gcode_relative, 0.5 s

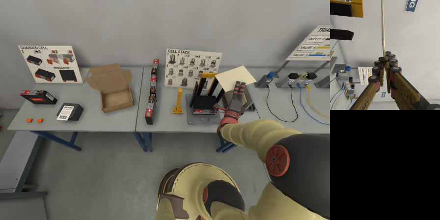R 566 -108 359, 96 -25 13, -9 16 98, 2. Base. Camera 40 203 895, 50 9 -86, 17 -98 0

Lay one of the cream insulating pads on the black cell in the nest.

G91 G1 X-28.8 Y66.3 Z-41.9 A7.2 B3.0 C-11.0 S0.4
